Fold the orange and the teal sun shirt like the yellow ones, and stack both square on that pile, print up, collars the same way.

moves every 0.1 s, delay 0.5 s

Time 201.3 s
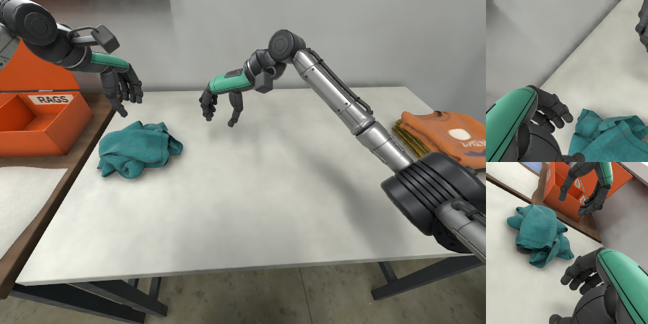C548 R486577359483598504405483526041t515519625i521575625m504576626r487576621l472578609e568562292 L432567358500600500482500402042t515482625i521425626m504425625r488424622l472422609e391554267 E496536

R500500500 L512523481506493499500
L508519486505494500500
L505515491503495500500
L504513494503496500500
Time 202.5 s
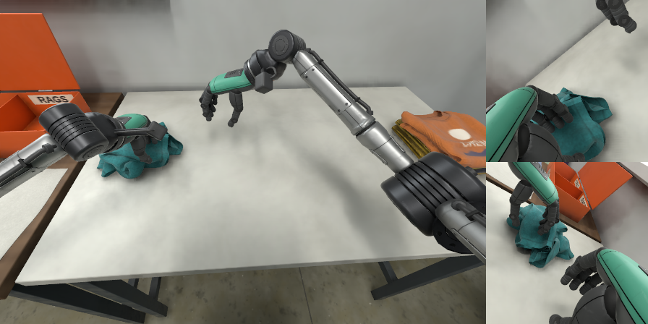C548 R486577359483598504405483526041t515519625i521575625m504576626r487576621l472578609e568562292 L442590342499598520508520402042t515482625i521425626m504424625r488425622l472422609e384564249 E496536

hold
L500501500
L500503500
L500505500
L500506500
L500506500
L500505500
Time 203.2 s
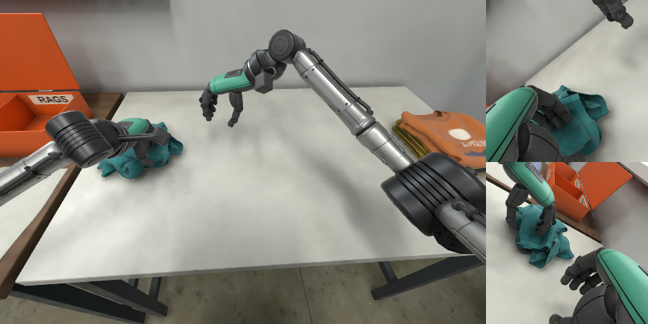C548 R486577359483598504405483526041t515519625i521575625m504576626r487576621l472578609e568562292 L442591342499598521508521403042t515482625i521425626m504424625r488425622l472422609e384565249 E496536

L499505500
L499505500
L500506500500500501500
L500506500
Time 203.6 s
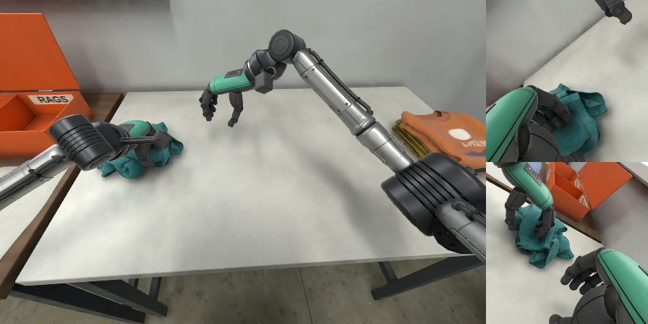C548 R486577359483598504405483526041t515519625i521575625m504576626r487576621l472578609e568562292 L442593342498598521508521403042t515482625i521425626m504424625r488425622l472422609e384566248 E496536

L500506500
L500506500
L500506500
L499504500r500500499
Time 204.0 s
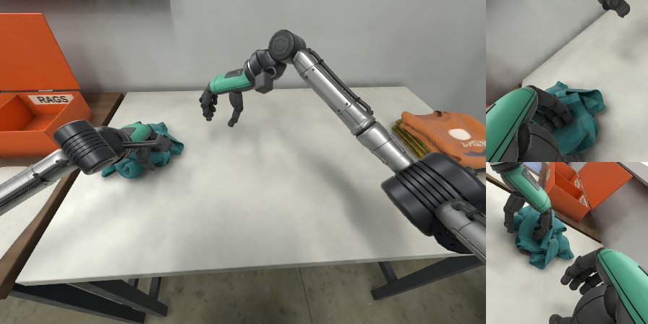C548 R486577359483598504405483526041t515519625i521575625m504576626r487576621l472578609e568562292 L442595342498598521508521403042t515482625i521425626m504424625r488425622l472422609e385566248 E496536

hold
Lm500501500
hold
hold
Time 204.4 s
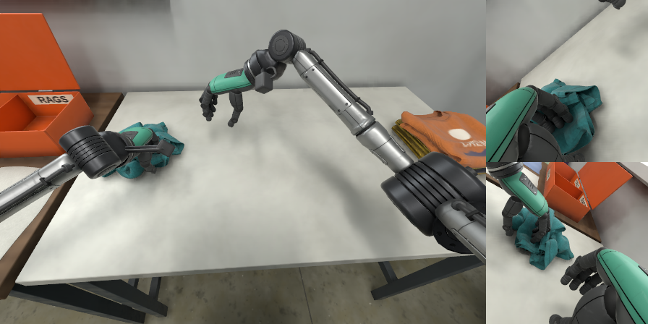C548 R486577359483598504405483526041t515519625i521575625m504576626r487576621l472578609e568562292 L442598342498598521508521403042t515482625i521425626m504424625r488425622l472422609e385567248 E496536

Lr499500501
hold
Lt500497500i500503500m500502501l500502500
Lt500494500i500506500m500505500r500505500l500505500
Lm500505500l500505500
Lt500494500i500506500m500506500r500505500l500505500
Lt500494500i500506500m500506500r500505500l500505500
Lt500495500i500506500m500506500r500505500l500505500
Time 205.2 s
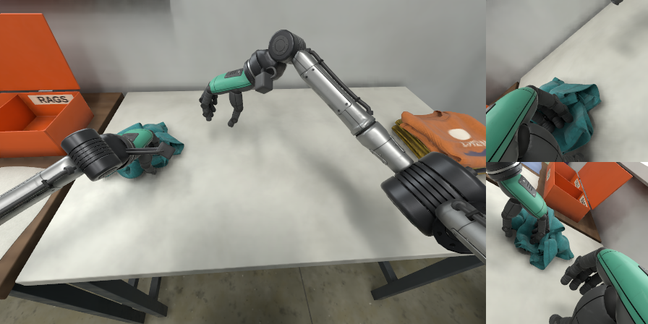C548 R486577359483598504405483526041t515519625i521575625m504576626r487576621l472578609e568562292 L442599342497598521508521403041t515481625i521426626m504425625r487424622l472422609e385567247 E496536

Lt500494500i500506500m500506500r500505500l500505500
Lt500495500i500506500m500506500r500505500l500505500
Lt500494500i500507500m500506500r500505500l500505500
Lt500494499i500507499m500507499r500505500l500505500
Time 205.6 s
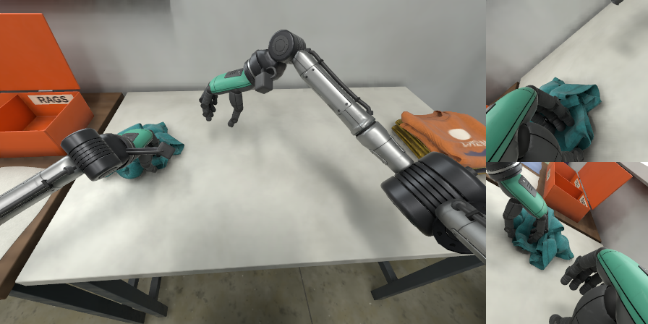C548 R486577359483598504405483526041t515519625i521575625m504576626r487576621l472578609e568562292 L442599342497598521508521403027t515474625i521433626m504431626r487429622l472429609e385567247 E496536

Lt500494499i500507499m500507499r500505500l500505500
Lt500494499i500507499m500507499r500505500l500505500
Lm500506500r500506500l501505500
Lt500495500i500506500m500506500r500506500l501505500
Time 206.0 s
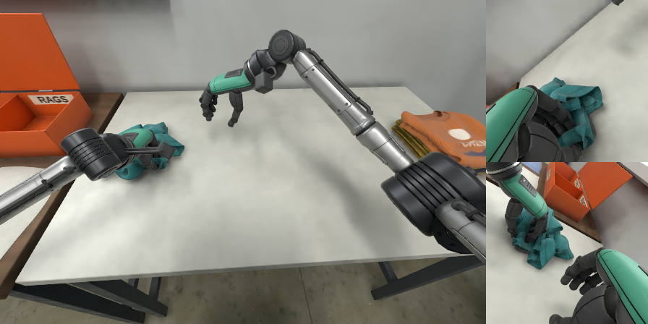C548 R486577359483598504405483526041t515519625i521575625m504576626r487576621l472578609e568562292 L442598342497598521508521403015t515468625i521440626m504437626r487435622l472435609e385567247 E496536

Lt500494499i500506499m500506499r500506500l500505500
Lt500493499i500507498m500507499r500506499l500505500
Li499504498m500503498r500508499l500507500
Lt501485495i499508497m501505497r501509500
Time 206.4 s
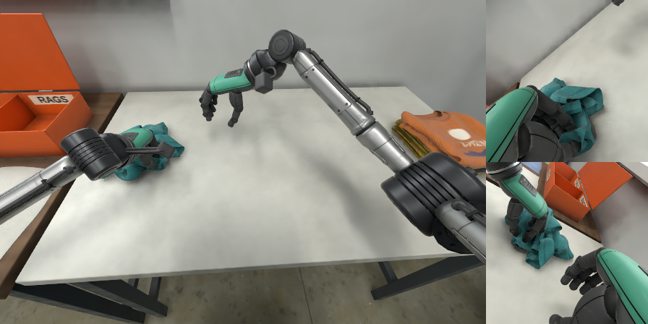C548 R486577359483598504405483526041t515519625i521575625m504576626r487576621l472578609e568562292 L442598342497598521508521403005t515465625i521446626m504443626r487440622l472441609e385567247 E496536

Lt502477492i498511496m501506497
Lt503475490i499514495m501507497
hold
L500502500
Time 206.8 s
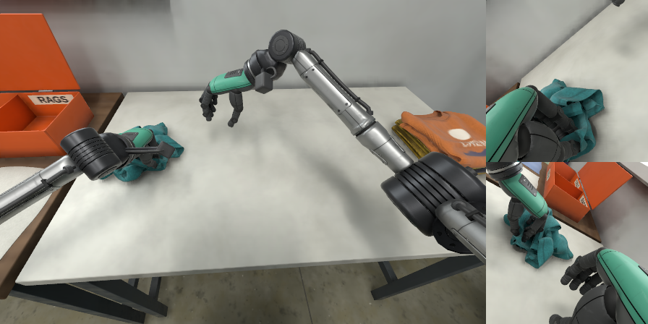C548 R486577359483598504405483526041t515519625i521575625m504576626r487576621l472578609e568562292 L442598342497598521508521403003t515465626i522449626m503446626r487447622l472448609e385567248 E496536

hold
hold
L500497499
L500493498500501499500
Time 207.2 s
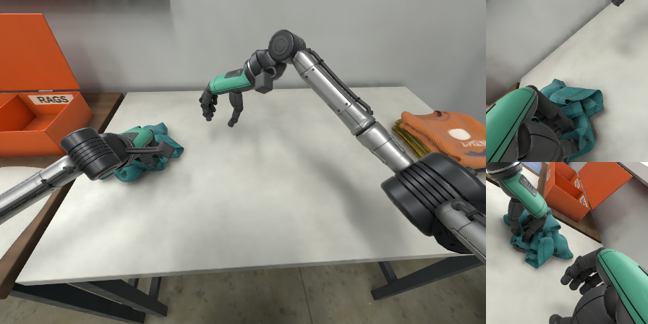C548 R486577359483598504405483526041t515519625i521575625m504576626r487576621l472578609e568562292 L442598342497598521508521403000t515463625i523449626m504448625r488453622l472451609e385567248 E496536

L499490498
L499489498
L500488499
L500487498
L500484497500502499500e495490500
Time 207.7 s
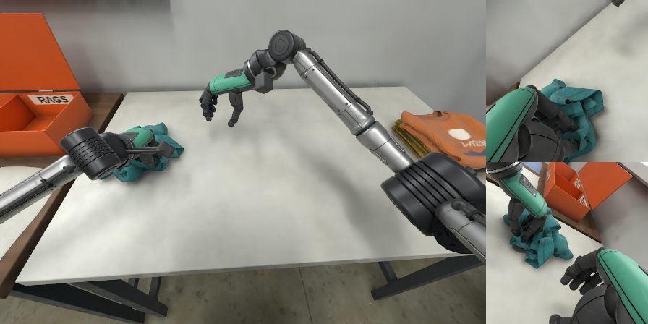C548 R486577359483598504405483526041t515519625i521575625m504576626r487576621l472578609e568562292 L442597342498598521508521403000t515462625i524449626m504448625r488453622l472451609e384566247 E496536

L499481496501503500500
L498479496501504500500
L498479495501504500500
L498478496502504500500
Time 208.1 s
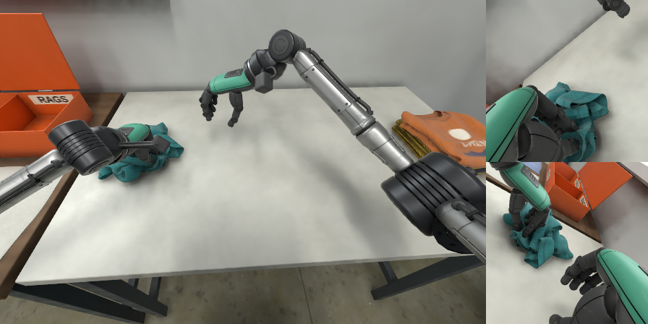C548 R486577359483598504405483526041t515519625i521575625m504576626r487576621l472578609e568562292 L442593341498598521507521403000t515462625i524449626m504448625r488453622l472451609e384565248 E496536

L499480496502503500500
L499487498501502500500
hold
hold
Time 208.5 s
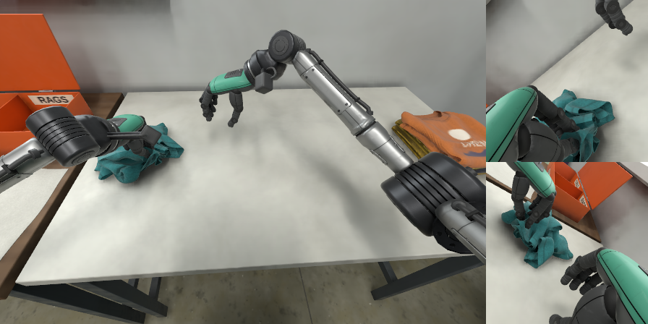C548 R486577359483598504405483526041t515519625i521575625m504576626r487576621l472578609e568562292 L441585340500597522503522403000t515462625i524449626m504448625r488453622l472451609e381560247 E496536

hold
hold
hold
hold
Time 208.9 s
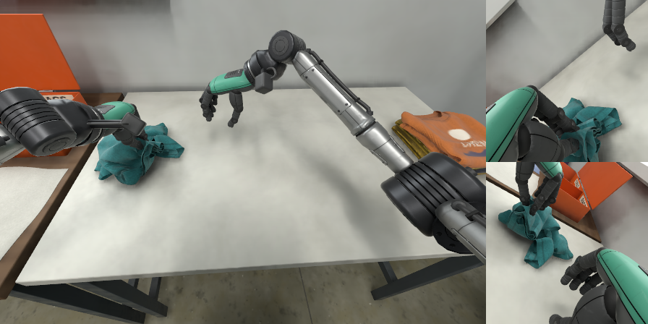C548 R486577359483598504405483526041t515519625i521575625m504576626r487576621l472578609e568562292 L441578338501597525499525403000t515462625i524449626m504448625r488453622l472451609e379558246 E496536

L501485503503502500500
L503470507506504499500
L504463508507504499500
L505464508507504500500
L504463508508504500500
L504464508508505499500
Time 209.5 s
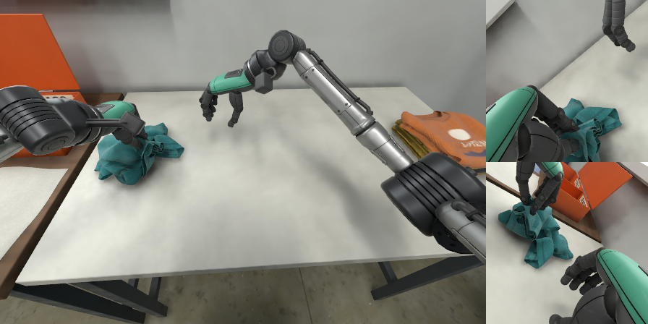C548 R486577359483598504405483526041t515519625i521575625m504576626r487576621l472578609e568562292 L441576339501597526498526403000t515462625i524449626m504448625r488453622l472451609e379557246 E496536

L504464508507505499500e501492508
L504464508507504499500m500507497e502492510
L505464509508504499500e503494510
L505467508507504499500
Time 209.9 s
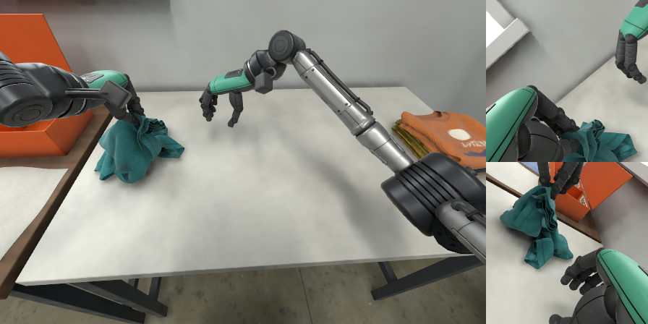C548 R486577359483598504405483526041t515519625i521575625m504576626r487576621l472578609e568562292 L443560343504593536492536407000t515462625i524449626m504448625r488453622l472451609e380555249 E496536

L502478505505503500500
hold
hold
hold
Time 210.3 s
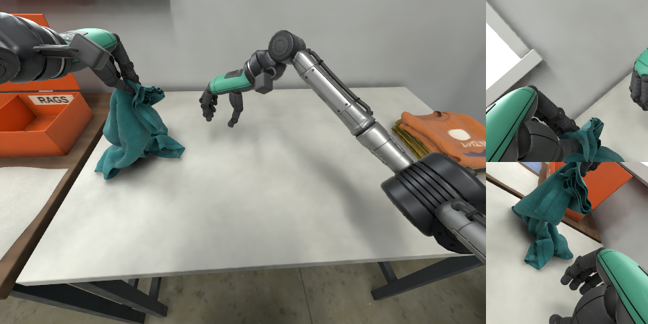C548 R486577359483598504405483526041t515519625i521575625m504576626r487576621l472578609e568562292 L445544347508589546487546412000t515462625i524449626m504448625r488453622l472451609e381552254 E496536

hold
hold
hold
hold
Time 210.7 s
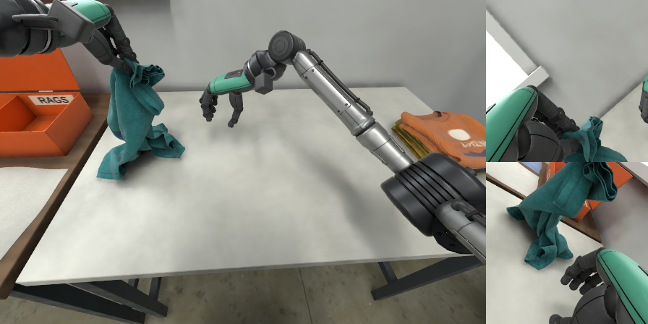C548 R486578359483598504405483526041t515519625i521575625m504576626r487576621l472578609e568562292 L445539349509587549484550415000t515462625i524449626m503448625r488453622l472451609e382552255 E496536

hold
L500500500
hold
hold
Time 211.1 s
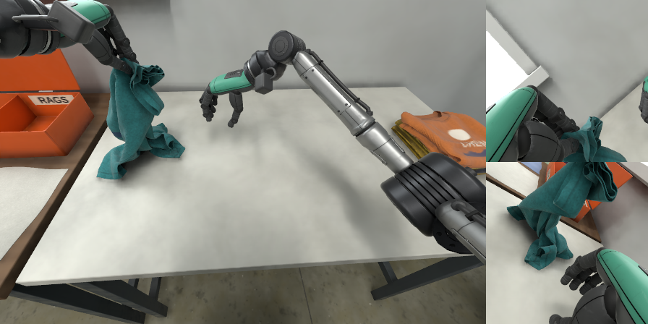C548 R486577359483598504405483526041t515519625i521575625m504576626r487576621l472578609e568562292 L445539349509587549484550415000t515462625i524449626m503448625r488453622l472451609e382552255 E496536

L500500499
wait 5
Re508491503
Re515481505
R500499500e517476505
R499499499e515475504
Re512475504
Re510474503
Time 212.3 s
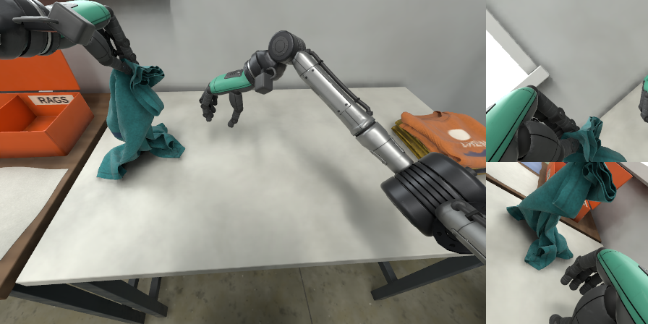C548 R486577359483599504405483526041t515519625i521575625m504576626r487576621l472578609e569560293 L445539349509587549484550415000t515462625i524449626m503448625r488453622l472451609e381552255 E496536

R500500499e509474503
Re507474502
Rm500499500e505475502
R499497498498503504500t500495500i500506500m500505500r500505500l500505500
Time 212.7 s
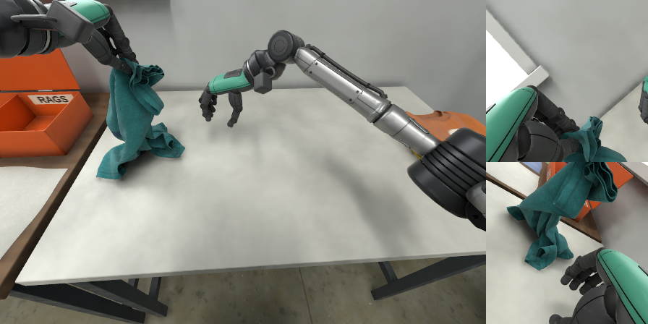C548 R486577359483599505405483526041t515519625i521575625m504576626r487576621l472578609e576549295 L445539349509587549484550415000t515462625i524449626m503448625r488453622l472451609e381552255 E496536

R498497496496507508500t500492500i500508500m500508500r500508500l500508500
R497495495495510511500
R496495494495511513500
R496495493495512513500
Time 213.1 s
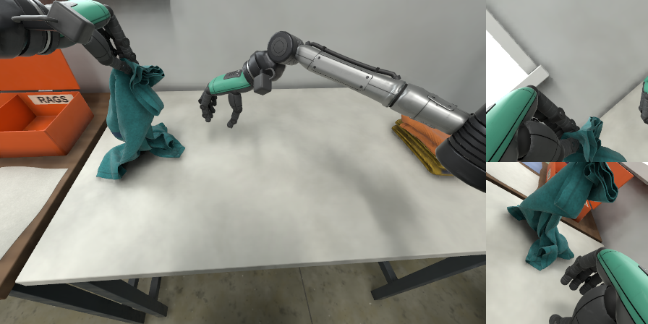C548 R486577359483598505405483526041t515519625i521575625m504575626r487576621l472578609e579538296 L445539349509587549484550415000t515462625i524449626m503448625r488453622l472451609e381552255 E496536

R496495493495512512500
R496495494495511512500e513500493
R496496494495511513500
R496496494495511513500
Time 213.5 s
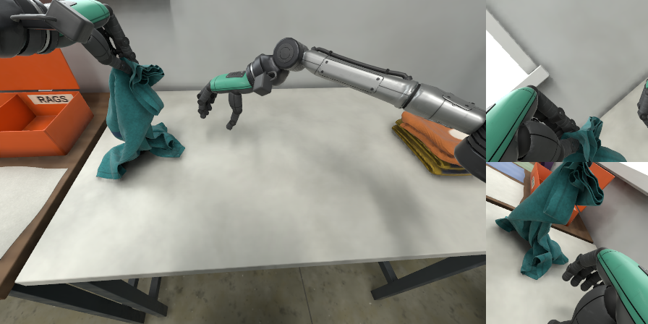C548 R484575357469595502413471540056t515511625i521582625m504583626r487583621l472586609e584540293 L445539349509587549484550415000t515462625i524449626m503448625r488453622l472451609e381552255 E496536

R496496493495511512500
R495495493495512512500
R495495493495512512500
R494496491494510513500
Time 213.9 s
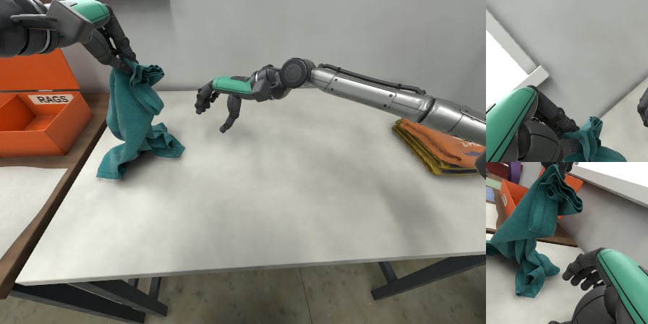C548 R481573354452588502428459557057t515511625i521582625m504583626r487584621l472586609e590541290 L445539349509587549484550415000t515462625i524449626m503448625r488453622l472451609e381552255 E496536

R495496492494510513500
R496496494495512513500
R496495495495512513500
R496495494495512513500
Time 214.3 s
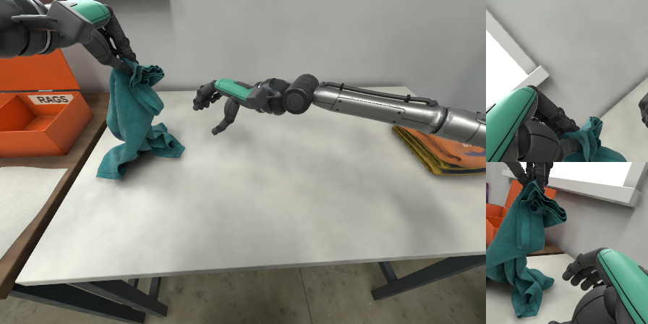C548 R479571352437578506448452571057t515511625i521582625m504583626r487584621l472586609e594540288 L445539349509587549484550415000t515462625i524449626m503448625r488453622l472451609e381552255 E496536

R496496494495512512500
R496496494495512512500
R495496494495512513500e481539480
R495496493495512513500
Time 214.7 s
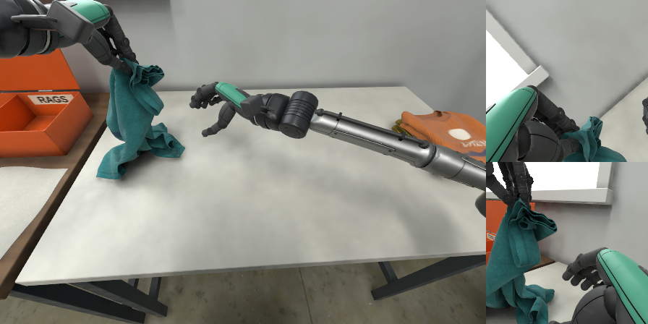C548 R476569348425565511469450581057t515511625i521582625m504583626r487584621l472586609e593559282 L445539349509587549484550415000t515462625i524449626m503448625r488453622l472451609e381552255 E496536

R494496493496512512500
R494497493495512512500
R494497493495512513500
R494496493495511513500
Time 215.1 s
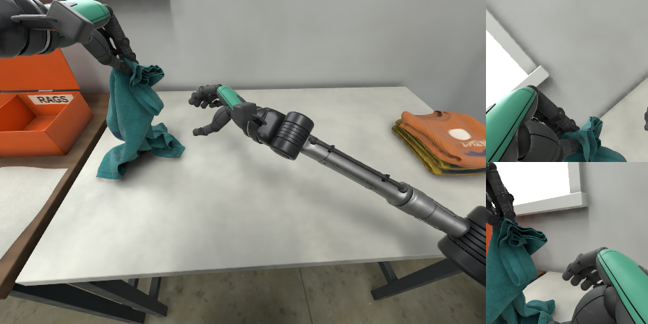C548 R474567346417551521494453588057t515511625i521582625m504583626r487584621l472586609e587577274 L445539349509587549484550415000t515462625i524449626m503448625r488453622l472451609e381552255 E496536

R493496493495511512500e468521477
R493496492495512512500e471515481
R493496492495512512500e470514480
R493496493495512513500e465513476
